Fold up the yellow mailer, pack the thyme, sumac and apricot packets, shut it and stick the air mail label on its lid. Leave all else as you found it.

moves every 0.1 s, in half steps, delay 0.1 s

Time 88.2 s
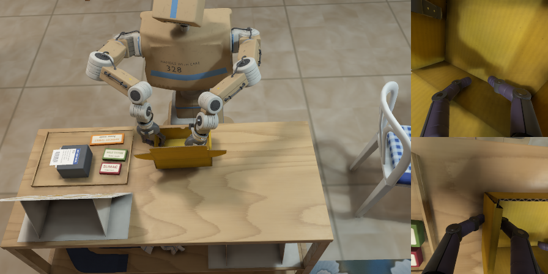C554 R430823477507600500600493501003t500504644i500523644e389739514 L467822455461591485585542532030t500524646i500477646e531750510

hold
hold
R499498503t500515490i500479492 L502498515
Rt500504498i500495499 L508496528500498500500
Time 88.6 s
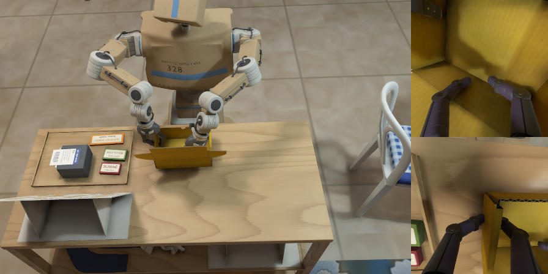C554 R431823477506600500600494501003t500504644i500523644e388739514 L467822455460591485585542532030t500524646i500477646e530750510

Rt500498500i500501500 L509496534
Rt500496500i500503500 L508498533
Rt500491500i500506500 L505500520
Rt500480500i500510501 L501498509500500500500
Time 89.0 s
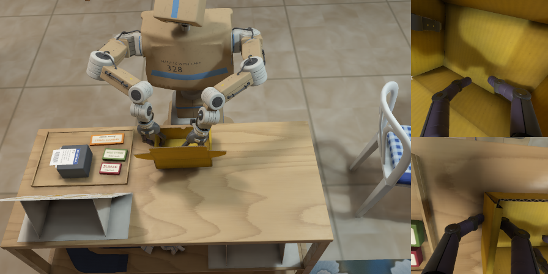C554 R431823477506600500600494501010t500500644i500526645e389739514 L469822462460591484584543532030t500524646i500477646e538749510

Rt500477501i500508501
Rt500484501i500502501
Ri500495501 L502498503
Rt500498501i500492501
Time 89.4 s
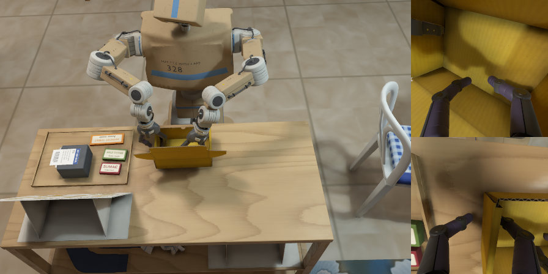C554 R431823477506600500600494501039t500478645i500533646e389739514 L469822462461591484584542533030t500524646i500477646e538749510

Ri500491501
R498496501i500493500
hold
R499498503
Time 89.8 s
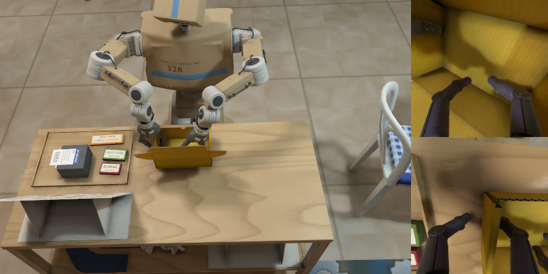C554 R431823477506600500600494501032t500476646i500525647e389739514 L469822462461591484585542533030t500524646i500477646e538749510

hold
hold
R503466501501500497500 L499454517504512491500t500497499i500504499
R506436499500498493500e508466516 L500412531505526481500t500494498i500509497
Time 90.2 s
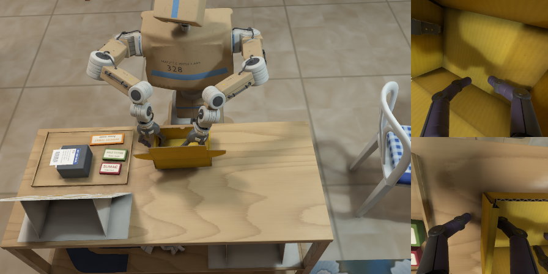C554 R431822477507600500600493501031t500476646i500524647e388738515 L469821463461591486585541532030t500524646i500477646e535746511

R505426501500498493500e509456523 L510398536503530482500t500498499i500503499
R506428499500498493500e511464519 L528404535502530487500t500501501i500497501
R515432493501498486500e507474515 L560420529499532498500i500495502
R522446487501500478500e497492507 L586438525494530509500t500502501
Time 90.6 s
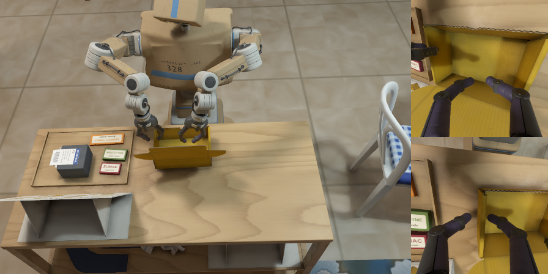C554 R432806476513599500599487503030t500476646i500523647e389729520 L473800469469595494594531512025t500521645i500480646e534732518

R529476482501500471500 L597446521489530516500
R529508482502500468500 L597446514485530521500
R514524489501500478500 L591444496476532533500
R503524498 L586442480464534545500e638532543
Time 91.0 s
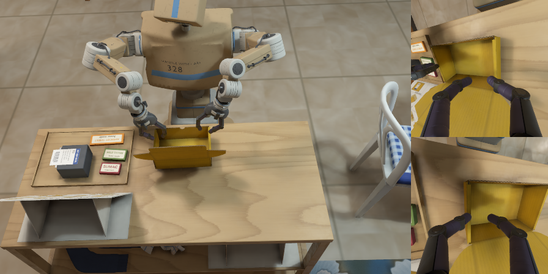C554 R438804471533594501594467503030t500476646i500523647e383735518 L493789472455589492589544487028t500523646i500478647e564731524

R502522503 L582444469458532551500
R502526503 L577444465456532555500
R504526502t500494503 L576446459455530558500
R502514503t500489505 L568450461459528553500
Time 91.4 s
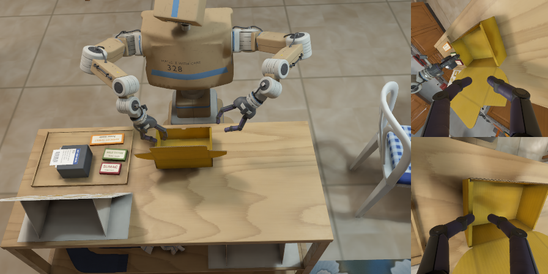C554 R438806471534594501594466503021t500485642i500523647e382736517 L509776464422560484559564450028t500523646i500478647e587743532

R504488502t500487506 L543468474473518533500
R502462503t500485506 L515488491
R498464504t500488504
Rt500500499
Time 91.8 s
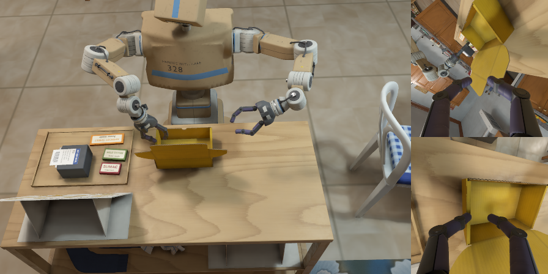C554 R439803471534594501594466503033t500474647i500523647e384734518 L518770459410541485540564435028t500523646i500478647e589749532

Rt500505498
Rt500506498
hold
hold
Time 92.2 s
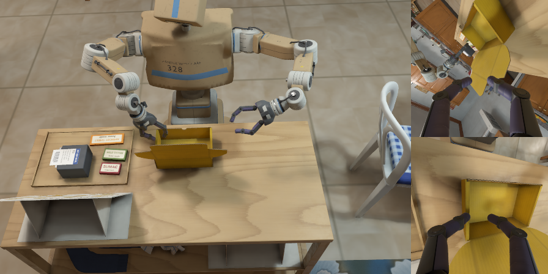C554 R439801471534594501594466503031t500476646i500523647e384733519 L517770459410541485540565435028t500523646i500478647e589749532

L495496503
R495498503 L492496502
hold
hold
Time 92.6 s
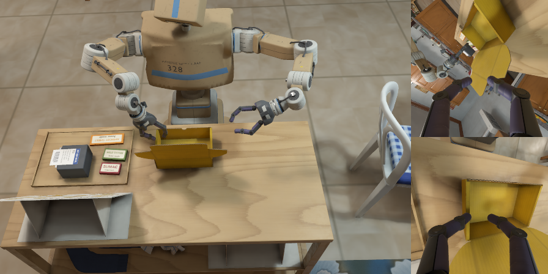C554 R439801471534594501594466503030t500476646i500523647e383733519 L516770459410541485540565435028t500523646i500478647e589749532

L498498504
hold
R486492504498500501500t500492500i500508500
R453472503498502504500t500480500i500520500
R418458503495504508500t500470500i500531500
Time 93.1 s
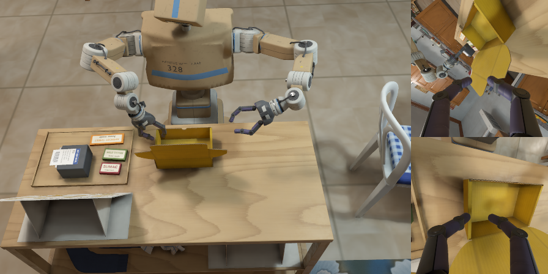C554 R434798471533594500594467503045t500468646i500530647e381731520 L517770459410541485540565435028t500523646i500478647e589749532

R398472506491506512500t500468500i500536500
R389492506488508519500
R390502504487508522500t500486499e458486530
R391506498486510523500t500493499e464488529
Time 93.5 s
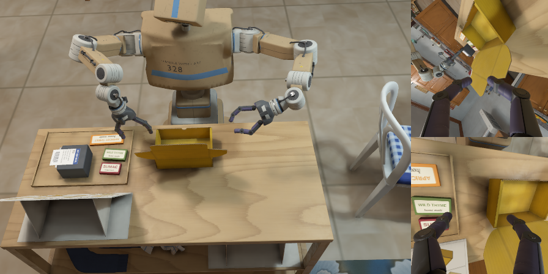C554 R414795471523597492597477500109t500438646i500563647e373728526 L516770459410541485540565435028t500523646i500478647e589749532

R393512490482512528500
R404526484481514530500t500499500
R432556485487510524500t500501500
R462570491490506515500
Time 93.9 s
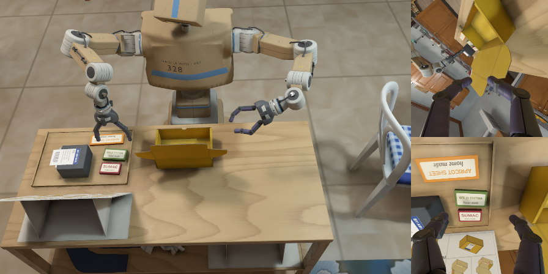C554 R391803468502598478600497493116t500433646i500566647e363729531 L516770460410541485540565435028t500523646i500478647e589749532

R484544496
hold
R500498504
hold
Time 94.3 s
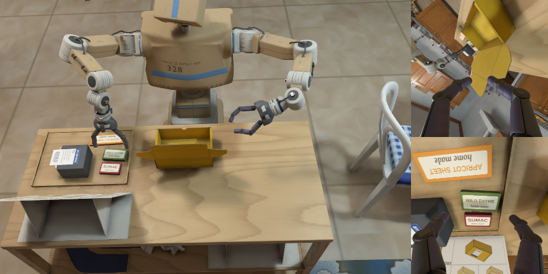C554 R388808467499597476600499492115t500434646i500566647e361731530 L516770459410541485540565435028t500523646i500478647e589749532

R501504502t500502500i500499500
R500518500t500510502i500486502
R500532500499500503500t500503500i500498500
R498536501t500511502i500483502
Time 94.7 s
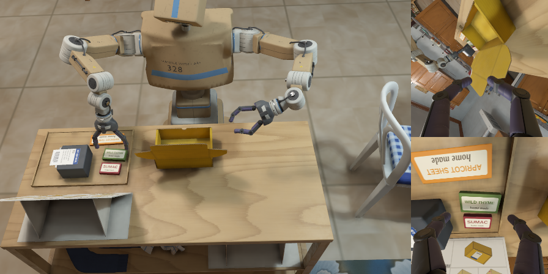C554 R388813467498597476600500491102t500440647i500558648e361733529 L516770459410541485540565435028t500523646i500478647e589749532

R499536503t500497499i500502499e503516486
R499538503t500506501i500488501
R498532504t500494499i500509498
R493520504t500496499e492524491
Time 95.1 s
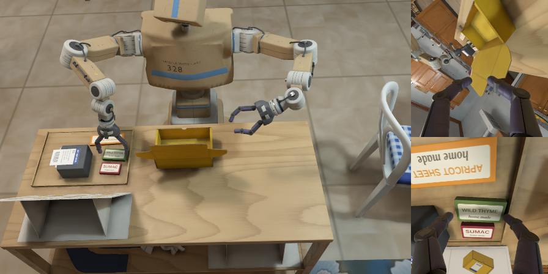C554 R388821467497597475600500491094t500442647i500553648e360737527 L516770459410541485540565435028t500523646i500478647e589749532

R489512505i500510498e491522494
R486510504500502500500i500505498
R488508503i500504499
R492506502i500501500
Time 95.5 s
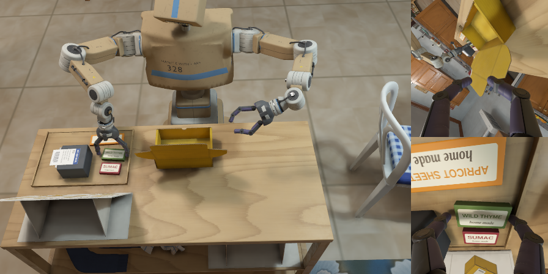C554 R386824467497597476600500491110t500437646i500564646e358740527 L516770459410541485540565435028t500523646i500478647e589749532

R495506503i500499501
R498504504i500497501
R499500503
hold
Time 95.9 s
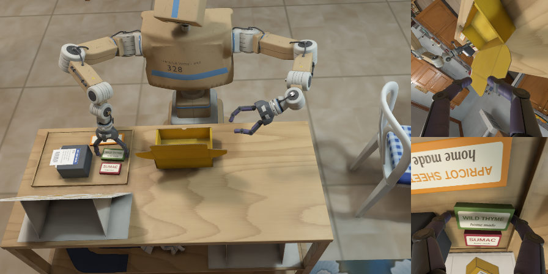C554 R385825467498597475600500491111t500437646i500564646e357741527 L516770459410541485540565435028t500523646i500478647e589749532

Ri500496501
Rt500508500i500490501
Rt500508501i500486502
Rt500520502i500467502
Rt500531500i500451496
Rt500531498i500452494
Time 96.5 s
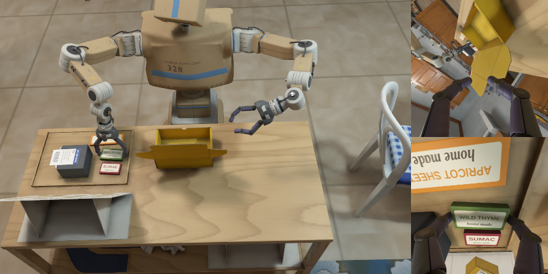C554 R386824467498597475600500491095t500444647i500556647e357741527 L516770460410541485540565435028t500523646i500478647e589749532

Rt500531497i500453493
Rt500531496i500452492
Rt500531497
R498496504t500530497i500453493
R498474504t500528498i500456494
